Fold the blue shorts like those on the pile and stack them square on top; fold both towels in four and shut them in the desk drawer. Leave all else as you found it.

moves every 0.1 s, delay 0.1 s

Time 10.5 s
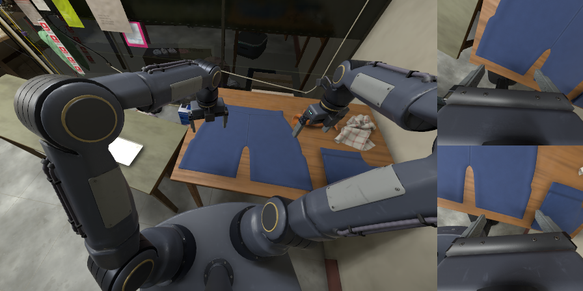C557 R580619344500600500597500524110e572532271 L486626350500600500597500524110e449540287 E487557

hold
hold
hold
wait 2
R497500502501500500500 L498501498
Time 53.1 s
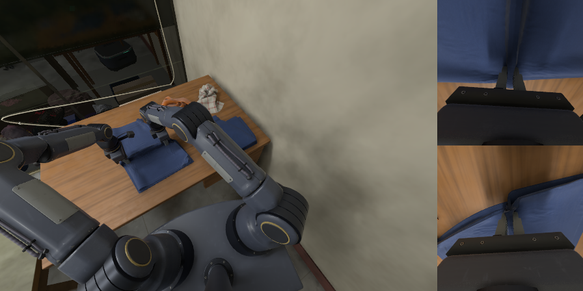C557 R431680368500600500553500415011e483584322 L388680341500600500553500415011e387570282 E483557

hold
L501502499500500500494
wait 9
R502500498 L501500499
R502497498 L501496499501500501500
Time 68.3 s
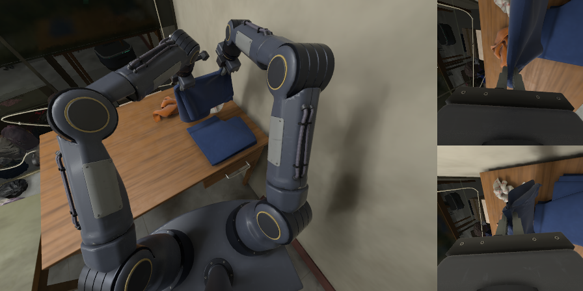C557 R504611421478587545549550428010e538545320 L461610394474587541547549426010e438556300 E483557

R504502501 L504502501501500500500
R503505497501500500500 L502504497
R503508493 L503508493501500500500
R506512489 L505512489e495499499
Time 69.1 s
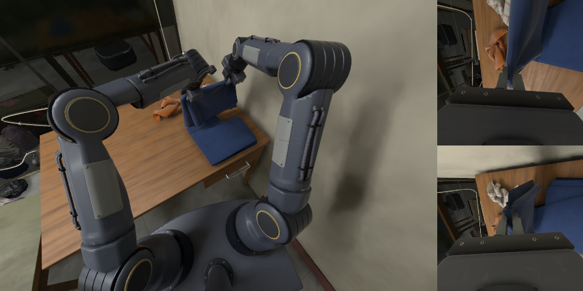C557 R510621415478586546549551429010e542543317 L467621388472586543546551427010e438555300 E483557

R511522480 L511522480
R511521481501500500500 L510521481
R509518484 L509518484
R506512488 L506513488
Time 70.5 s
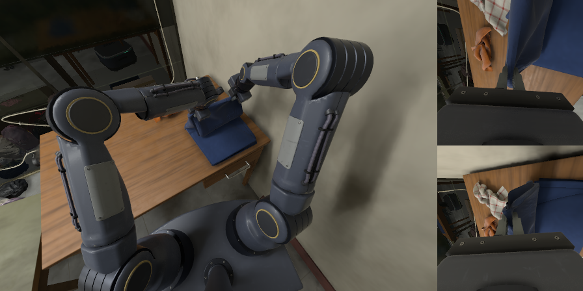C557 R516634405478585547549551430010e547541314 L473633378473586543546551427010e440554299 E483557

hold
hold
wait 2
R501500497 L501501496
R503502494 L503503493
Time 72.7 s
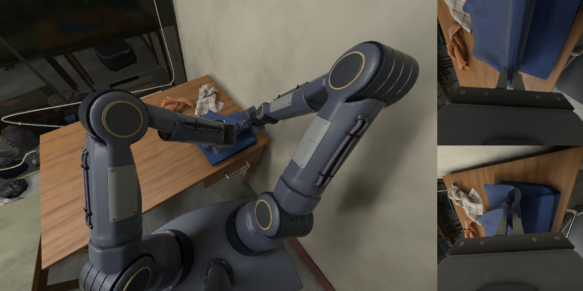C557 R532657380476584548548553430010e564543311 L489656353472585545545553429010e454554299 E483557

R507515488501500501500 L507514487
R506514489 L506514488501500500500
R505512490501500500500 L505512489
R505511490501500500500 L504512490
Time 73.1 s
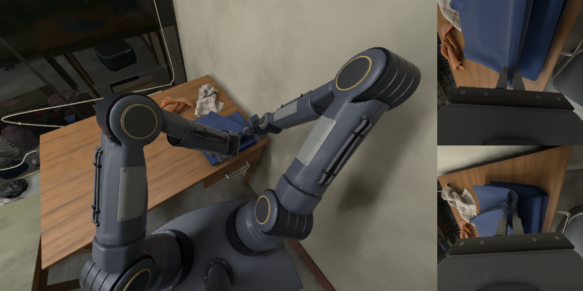C557 R535663376475583549547555431010e570546314 L492663349471584546545555429010e460557300 E483557

R504509492 L504510492501500501500
R503508493 L504508493
R502505494 L502505494
R501502496 L500503496
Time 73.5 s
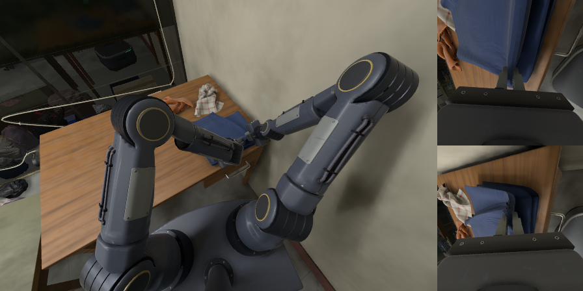C557 R537668373475583550547555432010e573549315 L494668345470583547544556430010e464559301 E483557

R500501498
hold
hold
hold
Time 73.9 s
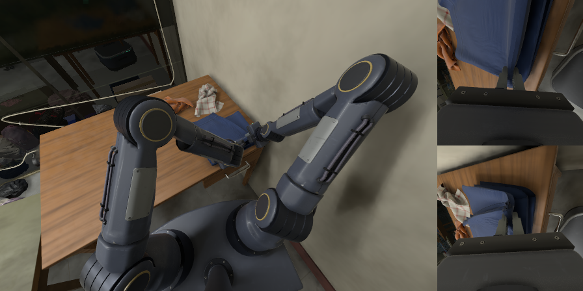C557 R537669372475583550547556432010e574550316 L494669345470583547544556430010e465559301 E483557

R500499499500500500506 L500500499500500500506
hold
R500499498501500500513 L500500498500500500512
hold
R500499498500500500500
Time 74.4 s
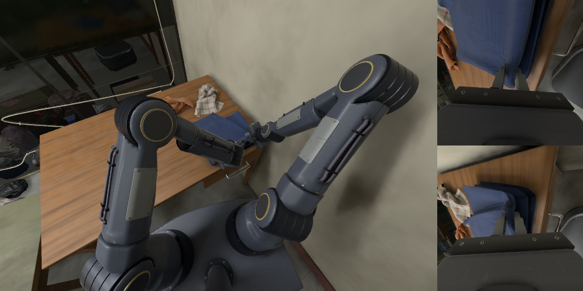C557 R538669372475582551547556432023e575550316 L494669345470583547544556430022e465559301 E483557

hold
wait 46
R500499499500500500509 L500499498500500500510
hold
R501499497500500499512 L501499497500500499512
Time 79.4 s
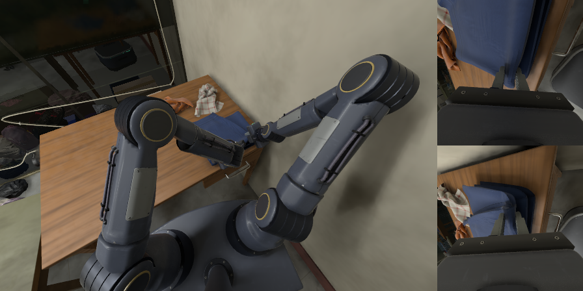C557 R538669372475583550547556432023e575550316 L495669344470583547544556430022e465559301 E483557

R501498495 L501498496
R502496493500500498513 L503496493
R504494491500500497500 L505495490499500499500
R505493489500500496500 L505493489498500499503
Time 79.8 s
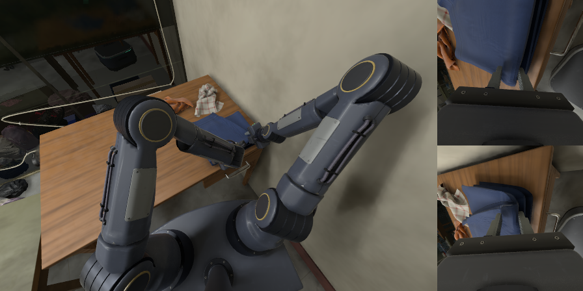C557 R539668370476583550548555432036e574549314 L496668343470583547545556430034e465559301 E483557

R506492488499500495500 L505492488497500499500
R506492487499501494500 L506491488497500498500e493496499
R505491488499501494500 L505491488497500498500
R504490490498501495504 L504491490497500498503
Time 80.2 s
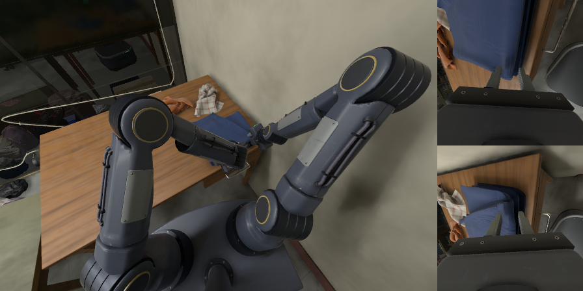C557 R541666366482585550551551431036e569544310 L498665338472585544546552428037e464557299 E483557

R503490492497500496500 L503490493497500498500
R499489494497500496507 L499489495496499498500
R495488496496499496500 L494488496496498497500
R491485497495497497503 L488486495496496497506
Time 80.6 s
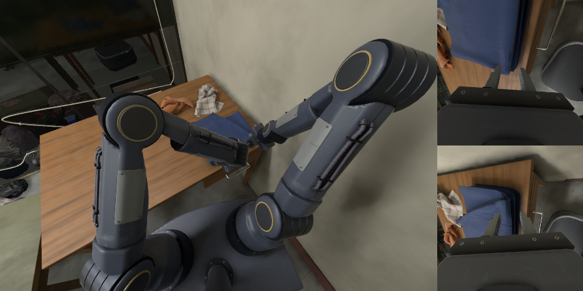C557 R542662362488588546554545429043e560538305 L499661335475588539547547425040e460554298 E483557

R486483496495494497500 L483483492495494496500
R483481494495493496504 L478481490494492496504
R480479493495491495500 L473480489494490496500
R477478493495490495504 L470480489494488495503
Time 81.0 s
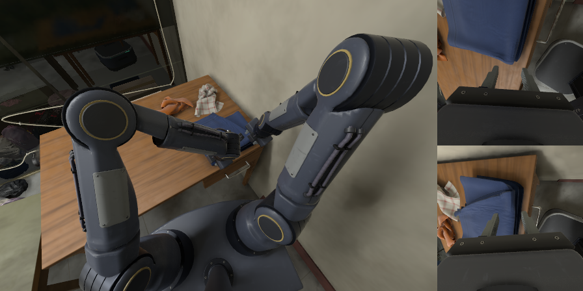C557 R537655361490592539561537430050e549533299 L493654333477592530556538427050e450550295 E483557

R476479493495489495500 L470480488494488494500
R476480493495489494503 L469480488495488494504
R477481493496489494500 L469481488495488495500
R479482493496490495500 L472483489495489496500
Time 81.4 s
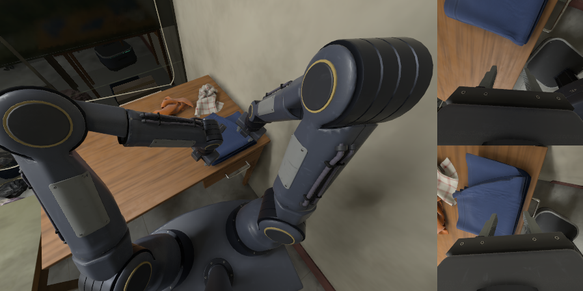C557 R528646358492595530574526438057e539530290 L480646328480596519571527435057e435544287 E483557

R483485494497492496500 L477485490496491496500
R487489496498494497503 L482488493498493497503
R490492497498495498500 L487492495499495498500
R494495498 L493496497499497499500
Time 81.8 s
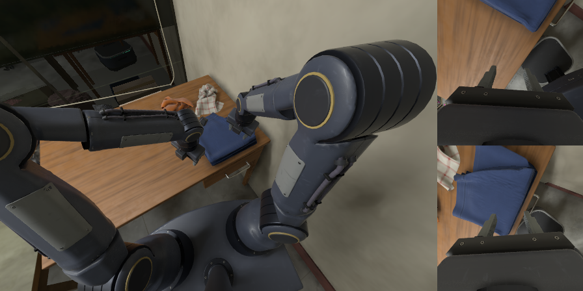C557 R520640356495597525583518447060e536529285 L470639324485598511581519444060e426540278 E483557

hold
L500499499
L500499499500500500500
hold
B501504502
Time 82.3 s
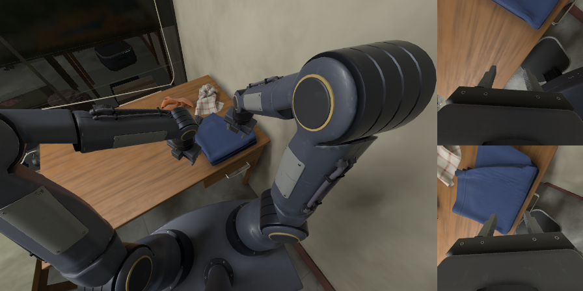C557 R519639356495597524584517449060e536529285 L468638324485598509583517447060e424540276 E483557

B502514509
B504528518
B506542526
B508552532
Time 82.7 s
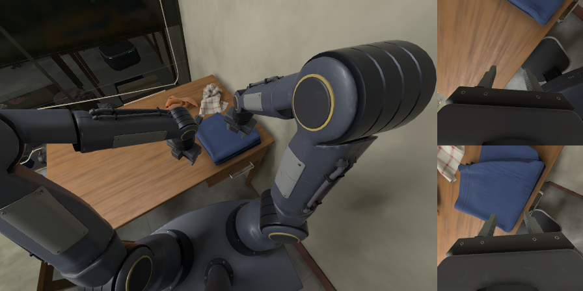C557 R518639356494597524584517449060e534529285 L467638323485598509583518447060e423540276 E483557

B508557536
B508557536
R501499498 B508551532
B507543527
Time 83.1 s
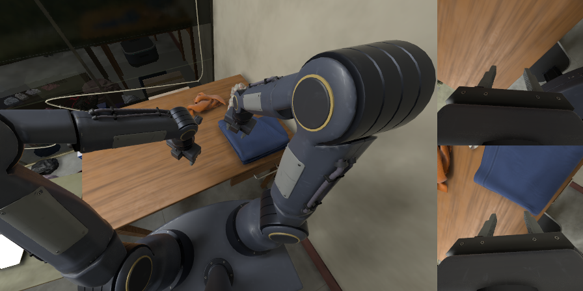C557 R519639356495597524584517449060e536529285 L468638324485598509583517447060e425540276 E483557

B505533521
B502518512
hold
hold
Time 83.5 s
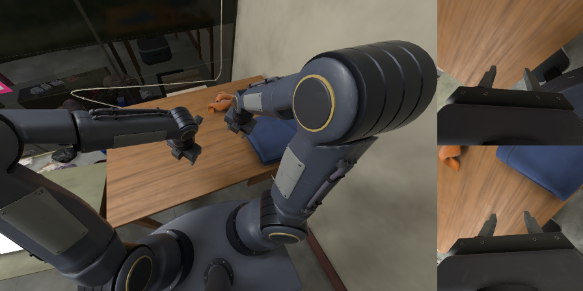C557 R519638356495597524584517449060e537529285 L469638324486599509583517447060e426540276 E483557

hold
hold
hold
hold
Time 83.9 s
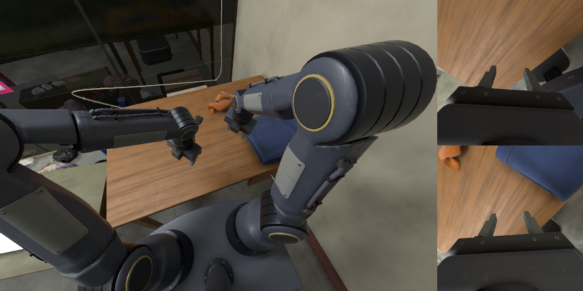C557 R519639356495597524584517449060e536529285 L468638324485598509583517447060e424540276 E483557

hold
R501500501 L501500502
R501500505500499500500 L501501505501499499500
R502501510500497499500 L502502511502499498500
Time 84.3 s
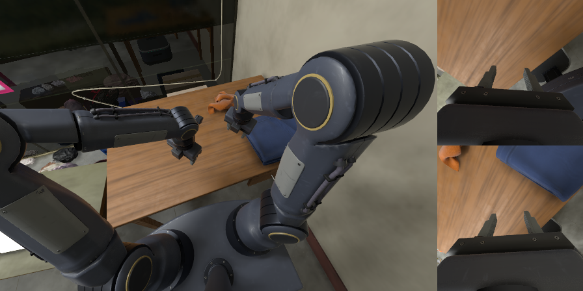C557 R519639356495597524584517449060e536529285 L468638325485598510583517447060e424540277 E483557

R504501514500497498500 L503503516502498497500
R505502518501496498500 L504505521503497497500
R505502523501495498500 L504506525504497496500
R506503526501494498500 L506506529504497495500
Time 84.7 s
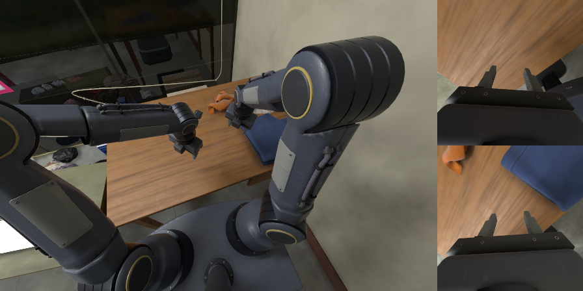C557 R520640364496597524588515454060e534531290 L469640333489599513585516450060e425542280 E483557

R507503529501494498500 L506506533505496495500
R508503533501493498500 L507508537506496495500
R508504534501492497500 L507508539506496494500
R509504536501492497500 L508508541506496494500
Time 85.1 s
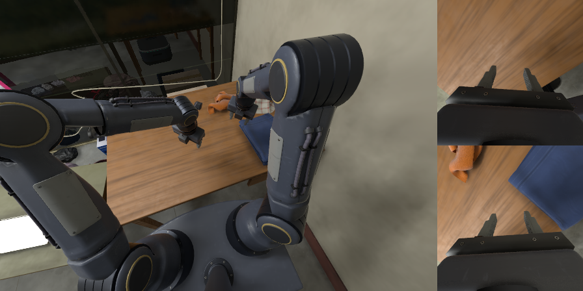C557 R523641377497597524592512463060e532534300 L472644348496598519589512456060e426546287 E483557

R508504538501492497500 L507509542507496494500
R509504538502492497500 L508509542507496494500
R509504537502492497500 L508509543507496494500e504520521
R509504538502492497500 L508509544508496494500e505522522
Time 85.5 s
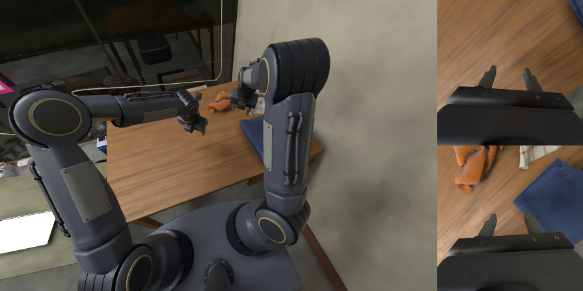C557 R527644394498597525596508475060e531541313 L475648366503596528592508463060e428553296 E483557

R508504538502492497500 L507508542508496495500e506521520
R508504537502492497500 L507508541507496495500
R508503535502492498500 L507508539507496495500
R508503533502493498500 L506508537507496496500
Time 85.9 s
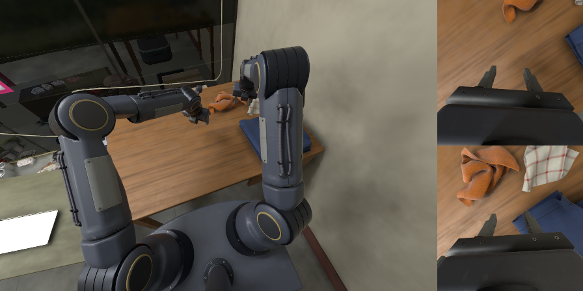C557 R531646410499596527599504487060e531550324 L479652385508592538595504469060e431562305 E483557

R507503531502494498500 L506507534507497496500
R506503527502494498500 L506506531506498496500
R505502524502495498500 L504505527505498497500
R505501520502496498500 L504504523505498497500
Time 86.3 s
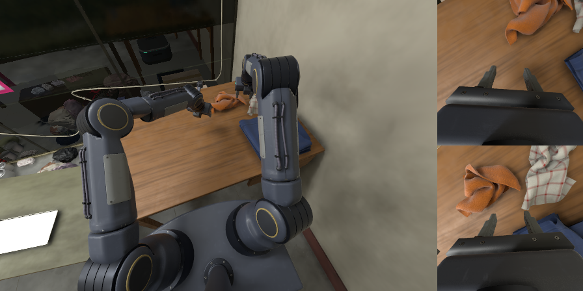C557 R534648423499596529600502497060e533559333 L481656400512588546596501473060e435571311 E483557

R503501516502496499500 L503503518504498498500
R502500511501497499500 L502501512503499499500
R501500506 L502500507502499499500
R500499502
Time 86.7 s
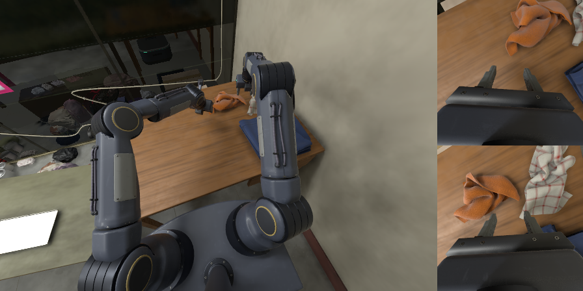C557 R535649430500595530600500501060e534565338 L482657407513585551597500476060e438577314 E483557

hold
hold
hold
L500503503501501500500
L502508508501502500503
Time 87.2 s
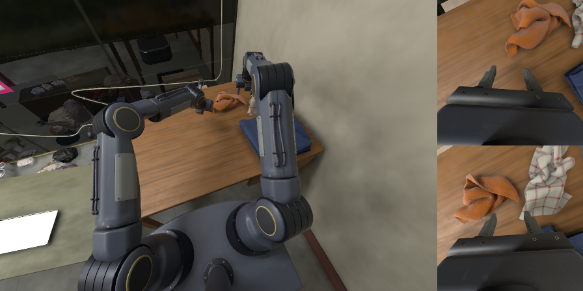C557 R535649431500595530600500501060e534566338 L483657408513585551597500476060e438577315 E483557

L504514514502503500500
L506517519502504499500
L507520521502504499500
L507521521503503499500
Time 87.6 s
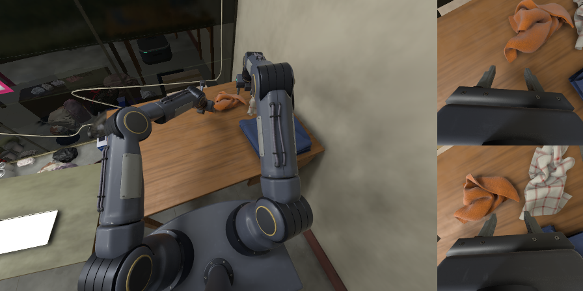C557 R535649431500595531600500501060e534566338 L484663414515584552596500472063e440586318 E483557

L506519519503503499500
L504516515
L503512509501501500500
L503510505
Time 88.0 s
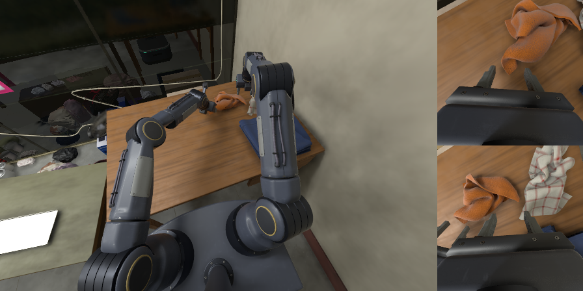C557 R535649431500595531600500501060e534566338 L487672422518582554595500468063e446601322 E483557

L502509504
L501509504
L501508503
L501507502
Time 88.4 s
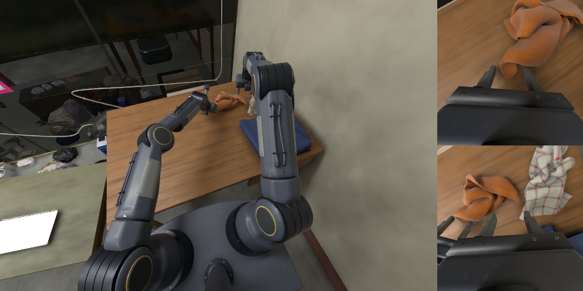C557 R535649431500595531600500501060e534566338 L488676425518582554595500467063e450608322 E483557

L500506501
L500505501
L500503500
L500502499
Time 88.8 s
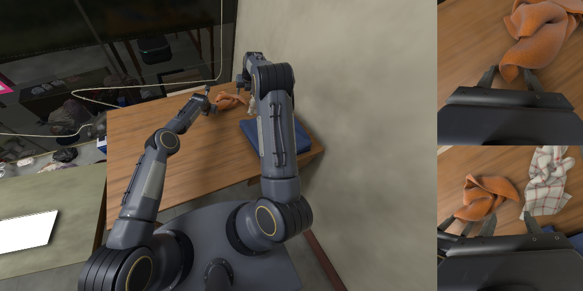C557 R535649431500595531600500501060e534566338 L488680427518582554595500467063e454614322 E483557

hold
hold
L500501499
L500501499500500500493
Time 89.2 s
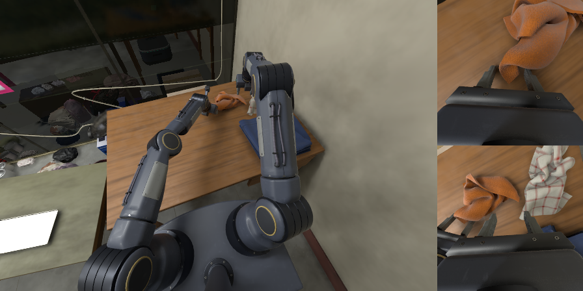C557 R535649431500595531600500501060e534566339 L489680427519582554595500467063e455615322 E483557

hold
hold
hold
hold
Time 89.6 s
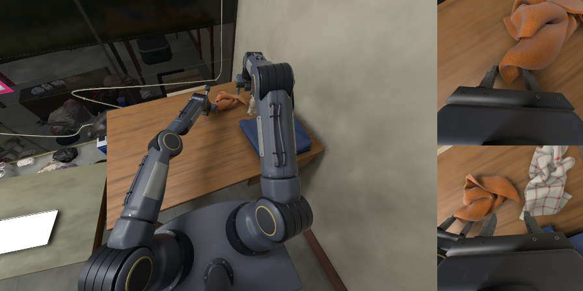C557 R535649431500595531600500501060e534566339 L489680427519582554595500467056e455615322 E483557

L500501498501500500491
hold
hold
L498501498
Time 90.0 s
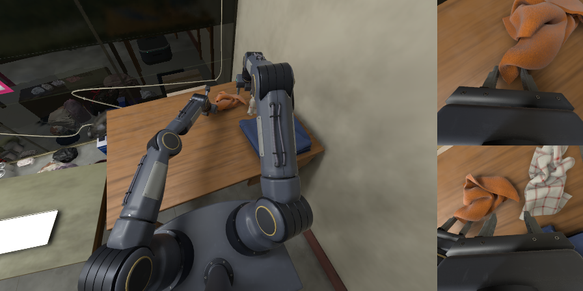C557 R535649431500595531600500501060e534566339 L489680427519582554594500467047e454615322 E483557

L498501498500500500488
hold
L498501499500499500497
hold
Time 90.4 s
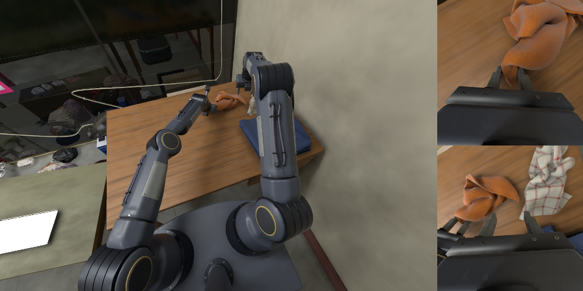C557 R535649431500595531600500501060e534566339 L489680427519582554594500467034e454614322 E483557

L500501498500500500500
hold
hold
L499501498500500500490
hold
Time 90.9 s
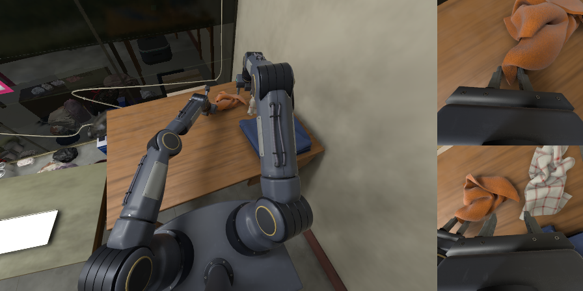C557 R535649431500595531600500501060e534566339 L489680427519582554595500467027e455615322 E483557

L499501498500500500497
hold
L499501498500500500490
hold
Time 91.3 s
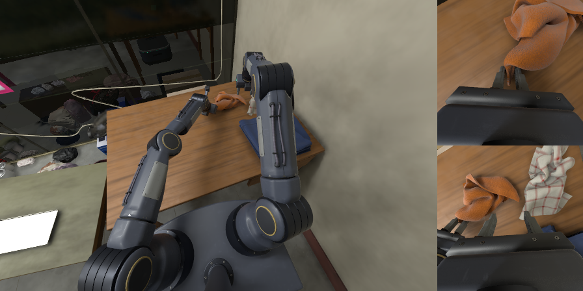C557 R535649431500595531600500501060e534566339 L488680427519582554595500467015e455615322 E483557

L499501498500500500497
hold
L499501498500500500495
L499501498500500500495
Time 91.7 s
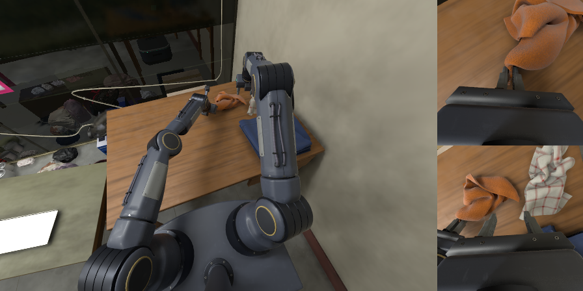C557 R535649431500595531600500501060e534566339 L488680427519582554595500467004e455615322 E483557

hold
hold
hold
L499500498500500500490
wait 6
R500498497501499500500 L499497497
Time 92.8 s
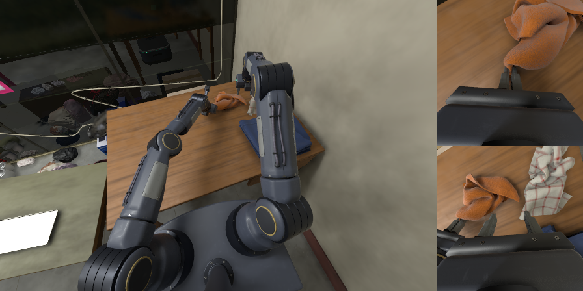C557 R535649431500595531600500501060e534566339 L488680427519582554595500467003e455615322 E483557

R500497495501497500500 L499493496
R500495492501496500500 L498486495499500500500
R501492489502494500500 L497480493
R501491485502492500500 L497474491499500501500
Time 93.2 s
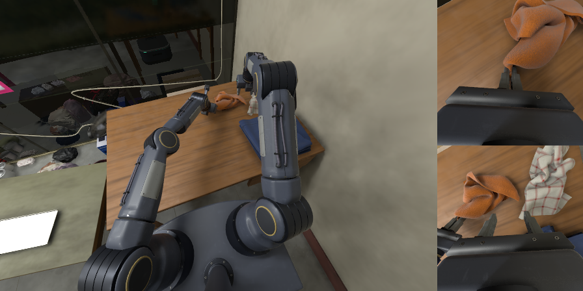C557 R536648429499595532600500505060e535563337 L488677426519582554594500467003e453611322 E483557

R501490484502491500500 L496471490498500501500
R502490482503490501500 L496468489497500501500
R502489480503489501500 L496466488e489476498
R502488478503488501500 L496464487498500501500
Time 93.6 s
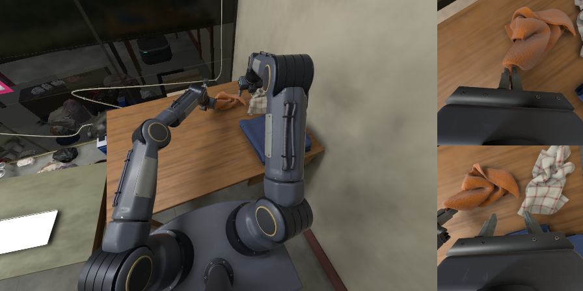C557 R536644423494594534598500518060e540556331 L487666423518584551595500467004e448600321 E483557

R501487477503487501500 L494464487497500501500
R502487477504487501500 L495466487
R502488478504487501500 L495468487498500500500
R501488478503487501500 L493468485497500501500
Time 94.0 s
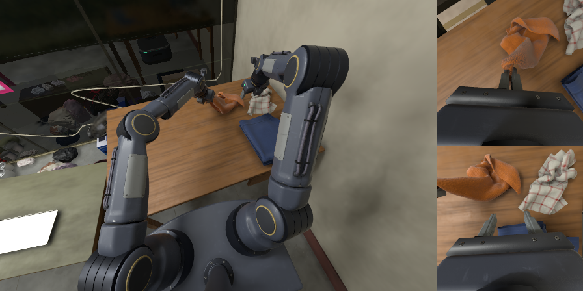C557 R537639414485592538593500536060e549547322 L485650418517586549594500467003e443588319 E483557

R501489479503487502500 L493468483497501501500
R500489479503487502500 L492467480498502501500
R499490481503488502500 L490467477498502501500
R497491481503488503500 L488465474497502501500
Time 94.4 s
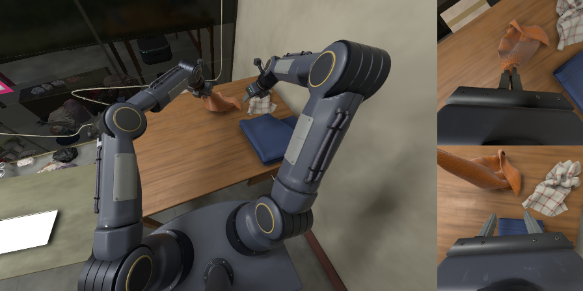C557 R538635405476589538584500554060e557543314 L482637412516588545594500466003e439577314 E483557

R496492481503488503500 L489465473497503501500e482478485
R495491480504488503500 L488464472497504501500
R492490478504487504500 L486465470497504501500
R490491477504486505500 L486465469497504501500
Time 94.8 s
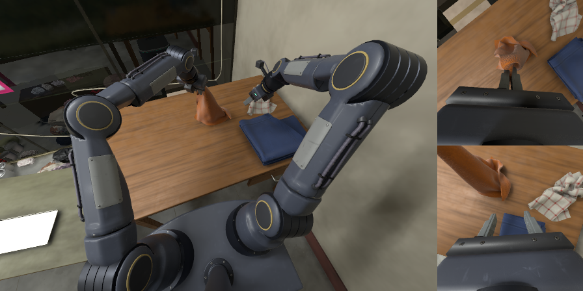C557 R537631397465586538573500568060e564541308 L478622400516590541593500462003e431566307 E483557

R489491476504486505500 L486465469497505501500
R488491476505485506500 L486466470497505501500
R487491475504484506500 L486467470497504501500
R487491474504484506500 L486468471498504501500
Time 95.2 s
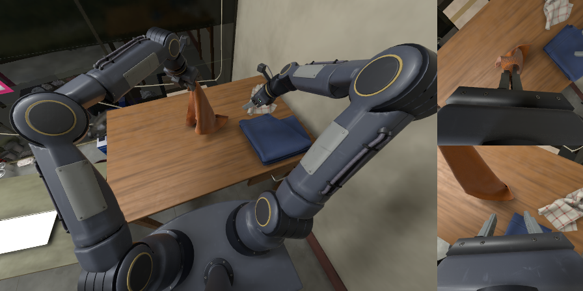C557 R532628387451580534557500582060e569539301 L472607388517592536590500456003e424556297 E483557

R486491475504485507500 L487470473498505501500
R485492475503485507500 L487471474498504501500
R485492476502486507500 L486471474498504501500
R485492477502486507500 L484470473498505501500
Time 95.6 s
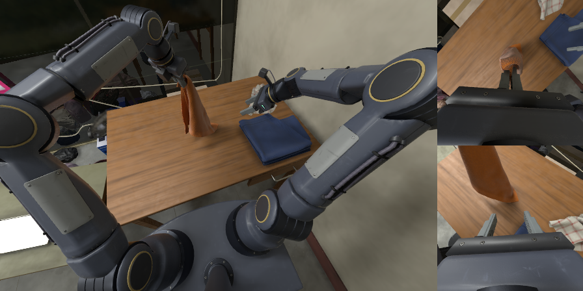C557 R527624377436573525536500593060e572538297 L466594376518593533587500451003e419549288 E483557

R486492477502486507500 L483469471498505501500
R486493478501487507500 L483469471498505501500e490493481
R487493480501489506500 L484470472498505501500
R489495483501490505500 L484473474498505501500
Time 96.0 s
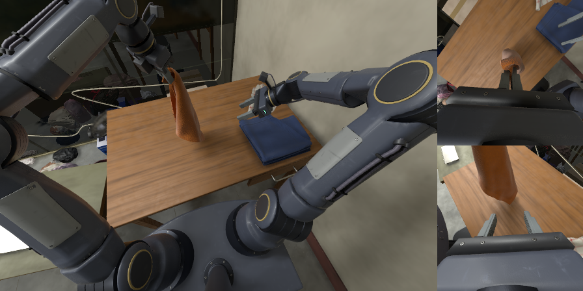C557 R521621367425565513517500599060e572538296 L459581364519594529583500445003e415544279 E483557

R489495484500490505500 L485474474498505501500
R491496486500492505500 L487477478499504501500
R493496489500494504500 L489481482499504501500
R495497492500496502500 L492487486
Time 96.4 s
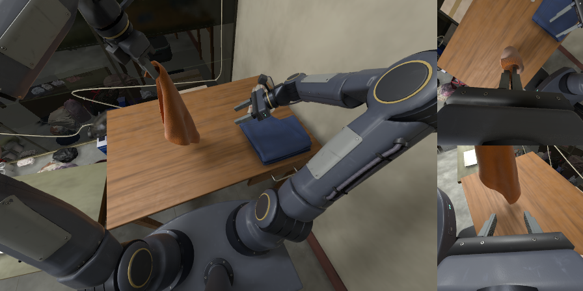C557 R516619361420559502503500600060e573538296 L453570354519595525580500439003e413541271 E483557

R496498495500497501500 L495492491
L498496495500501500500
L499498498
hold
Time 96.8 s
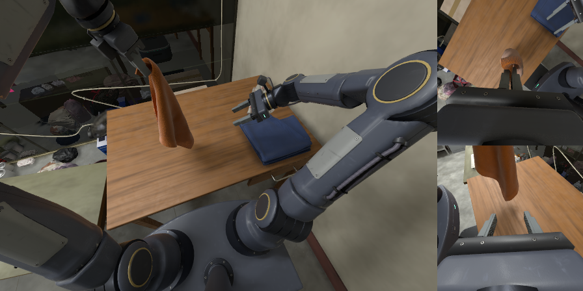C557 R515618359418557499498500600060e573539297 L451566350519595524578500437003e413540269 E483557

hold
hold
hold
hold
